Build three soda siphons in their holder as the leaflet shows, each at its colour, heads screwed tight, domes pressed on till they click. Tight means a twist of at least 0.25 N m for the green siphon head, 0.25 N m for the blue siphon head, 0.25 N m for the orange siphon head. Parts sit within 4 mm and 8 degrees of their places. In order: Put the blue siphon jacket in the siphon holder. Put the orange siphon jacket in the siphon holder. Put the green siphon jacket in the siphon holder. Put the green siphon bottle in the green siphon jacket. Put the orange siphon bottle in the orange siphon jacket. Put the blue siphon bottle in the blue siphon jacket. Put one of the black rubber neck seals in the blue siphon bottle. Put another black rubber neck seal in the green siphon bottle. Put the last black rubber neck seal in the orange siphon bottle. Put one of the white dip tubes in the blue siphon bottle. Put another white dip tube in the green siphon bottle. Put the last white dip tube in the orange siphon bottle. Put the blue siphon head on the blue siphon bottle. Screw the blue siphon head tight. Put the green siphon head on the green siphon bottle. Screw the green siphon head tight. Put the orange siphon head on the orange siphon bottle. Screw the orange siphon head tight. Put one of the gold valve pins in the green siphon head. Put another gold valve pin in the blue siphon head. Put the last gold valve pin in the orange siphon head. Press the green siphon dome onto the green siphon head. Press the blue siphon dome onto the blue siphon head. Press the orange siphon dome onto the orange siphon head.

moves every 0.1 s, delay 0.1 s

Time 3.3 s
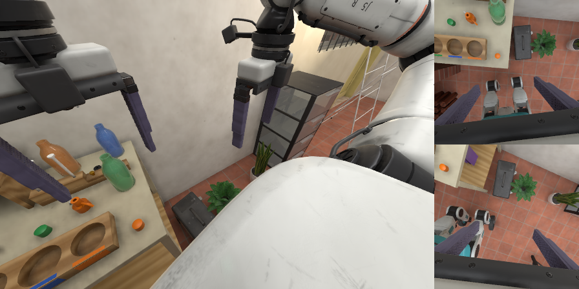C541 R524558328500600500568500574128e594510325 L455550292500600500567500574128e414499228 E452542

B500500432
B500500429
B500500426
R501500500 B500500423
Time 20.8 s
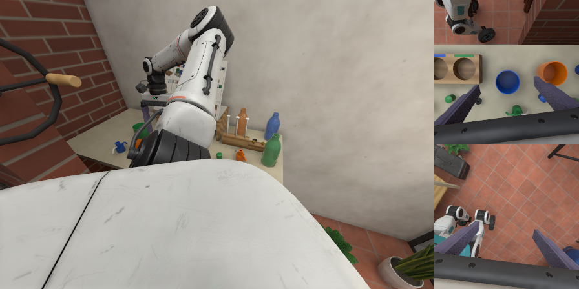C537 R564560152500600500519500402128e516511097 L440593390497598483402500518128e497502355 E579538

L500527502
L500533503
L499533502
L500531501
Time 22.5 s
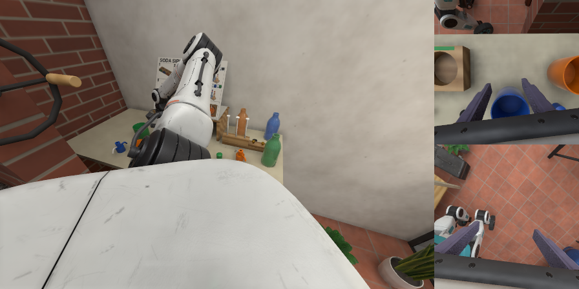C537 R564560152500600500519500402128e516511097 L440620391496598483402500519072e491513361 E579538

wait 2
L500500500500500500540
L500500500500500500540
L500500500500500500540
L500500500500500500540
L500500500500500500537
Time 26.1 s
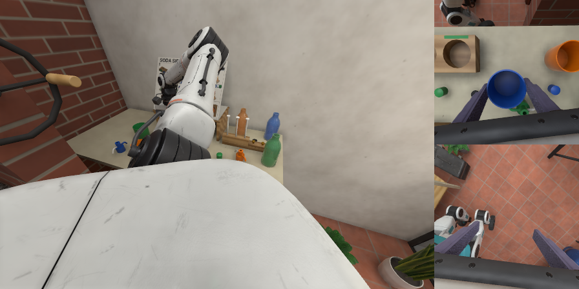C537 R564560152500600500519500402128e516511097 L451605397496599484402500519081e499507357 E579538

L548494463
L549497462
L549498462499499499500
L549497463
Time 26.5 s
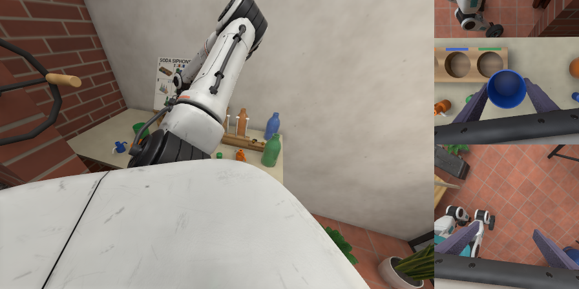C537 R564560152500600500519500402128e516511097 L472603380496599484402500518081e516496344 E579538

L550497463
L549497463
L543498467
L536499472
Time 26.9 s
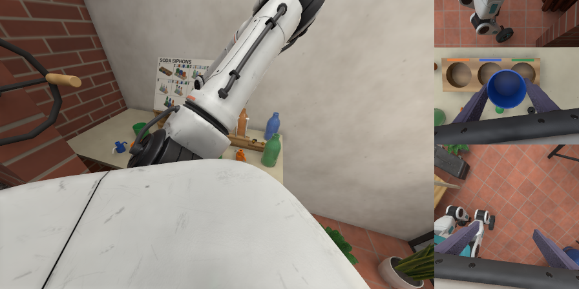C537 R564560152500600500519500402128e516511097 L492602365496599484402499518081e530490327 E579538

L524505482
L513509491
L505507497
hold
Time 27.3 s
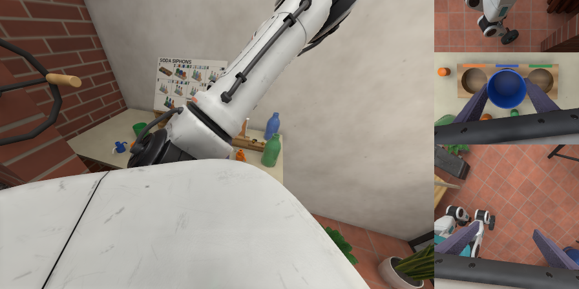C537 R564560152500600500519500402128e516511097 L499604359497598483402500518081e534490322 E579538

hold
hold
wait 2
L499507500
L499514499500500501500
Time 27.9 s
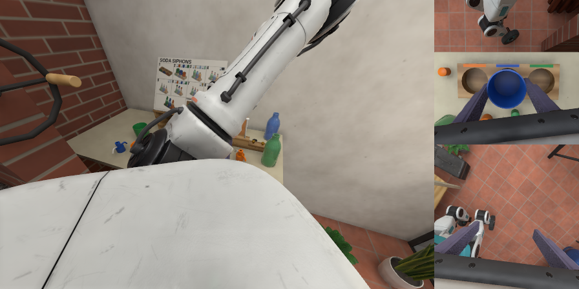C537 R564560152500600500519500402128e516511097 L500605359497598483402500518081e534490323 E579538

L499514500
L500510500
L500511500
L500513500
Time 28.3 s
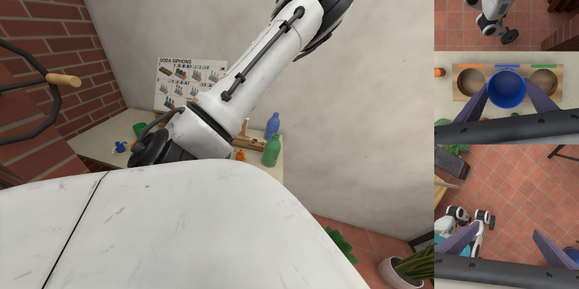C537 R564560152500600500519500402128e516511097 L499611359496598483402499518081e534493326 E579538

L500515500
L500515500
L500509500
hold
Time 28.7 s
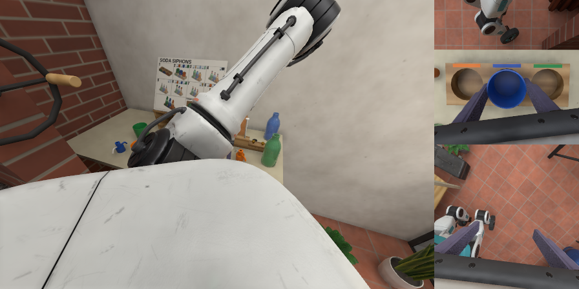C537 R564560152500600500519500402128e516511097 L499617359496598483402499518081e534496329 E579538

hold
L500500500
hold
hold
hold
L500500500500500500514
L500500500500500500513
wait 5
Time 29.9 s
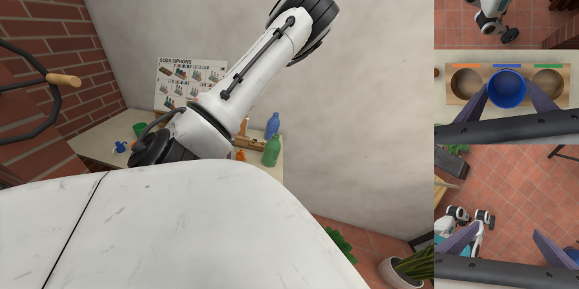C537 R564560152500600500519500402128e516511097 L499617359496598483402500518094e534496330 E579538

hold
L500496500
L500487500
L500476500500501500500
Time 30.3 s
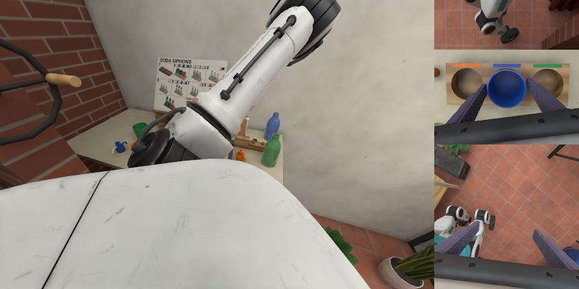C537 R564560152500600500519500402128e516511097 L499614359496598483402500518094e534495328 E579538

L497467501500502500500
L489468504500503500518
L474481510499504500500
L460493515499505500500
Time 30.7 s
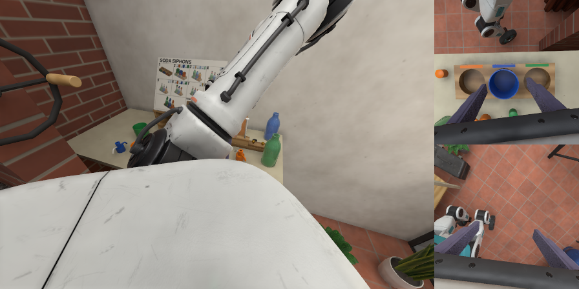C537 R564560152500600500519500402128e516511097 L496602361496599484402500522094e533490323 E579538

L450499519500507500500
L444501521500508500500
L442502522500508501500
L442503522501509501500
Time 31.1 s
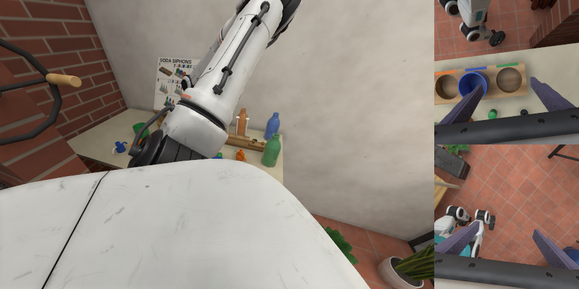C537 R564560152500600500519500402128e516511097 L470602370494598483406500533112e517491340 E579538

L442502522501510501500
L442502522500510500500
L442502522500510500500
L442502522501509501500
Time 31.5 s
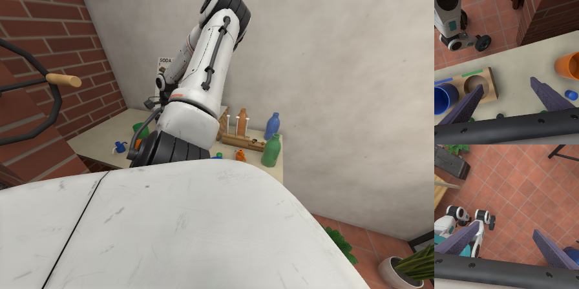C537 R564560152500600500519500402128e516511097 L447603379493598484411501546112e504495349 E579538

L443502522501509501500
L443502522501509501500e466529519
L442502523501508501500e470540519
L444501523501507501500e469547517
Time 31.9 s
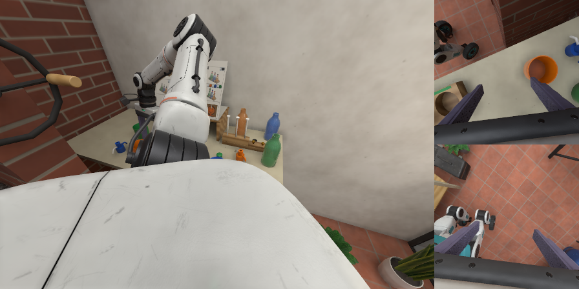C537 R564560152500600500519500402128e516512097 L422604388490598485418501557112e487505358 E579538

L451501520501506500500e469547511
L462504515502505500500e473541506
L477509510502504501500e481526503
L489509506501502501500
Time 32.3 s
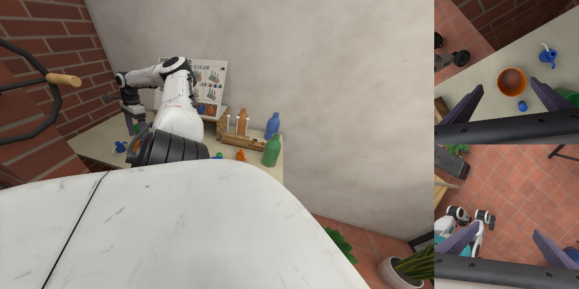C537 R564560152500600500519500402128e516511097 L403605395489598486423501564112e473525364 E579538

L496505503
hold
hold
hold
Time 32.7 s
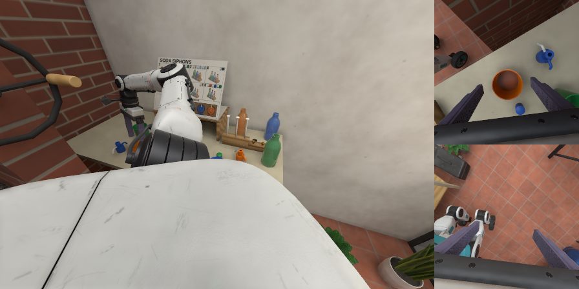C537 R564560152500600500519500402128e516511097 L401608397489598487424500565112e470529364 E579538

L500500501
L500503501
L499510501
L499517500
L500521500
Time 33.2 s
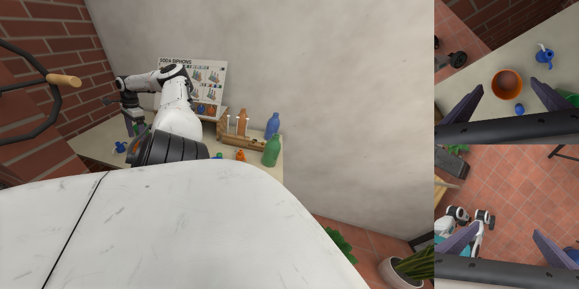C537 R564560152500600500519500402128e516511097 L401609397488598487424500565112e469530364 E579538

L500521500
L500518500
L500514500
hold
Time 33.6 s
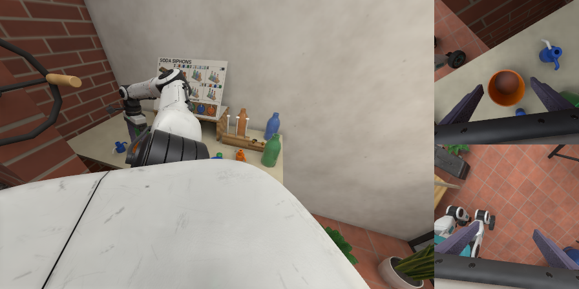C537 R564560152500600500519500402128e516511097 L401619397489598486424500565112e468534364 E579538

hold
hold
L500500500501500500460
L500500500501500500460
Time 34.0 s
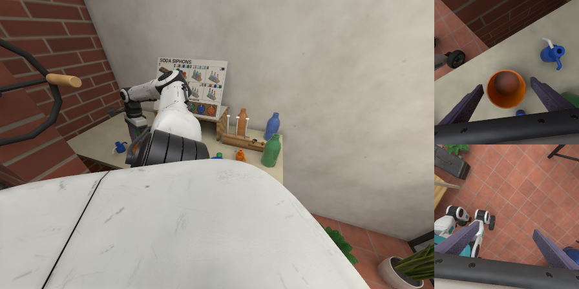C537 R564560152500600500519500402128e516511097 L401620397488598487424500565112e468534364 E579538

L500500500500500500460
L500500500
L500500500500500500478
hold
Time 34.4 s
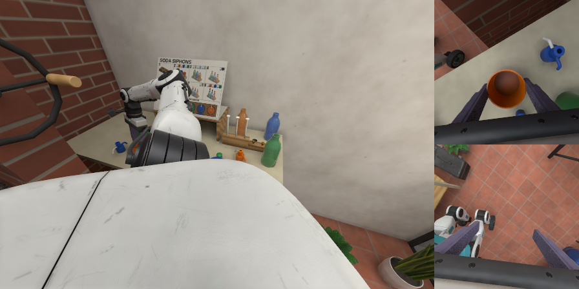C537 R564560152500600500519500402128e516511097 L401620397488599487424499565080e468534364 E579538

hold
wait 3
L501490500
L503480499
L512475495500501500500e516479501
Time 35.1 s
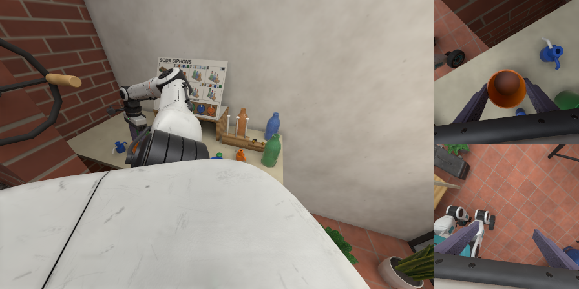C537 R564560152500600500519500402128e516511097 L401617397488599488424499565080e468533364 E579538

L524477491
L538481486499502500500
L549485482499502500500
L554487480499502500500
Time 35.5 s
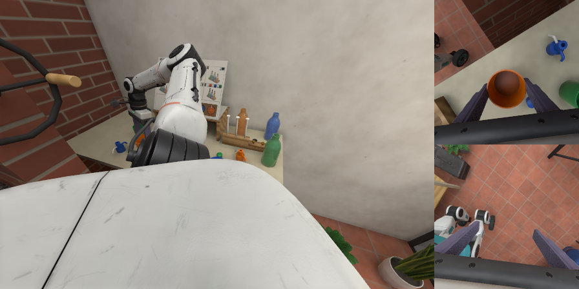C537 R564560152500600500519500402128e516511097 L417607391488599489426499567080e485513361 E579538

L554487479499503499500
L554487479499503499500
L554487480499502499500
L553487480499502499500
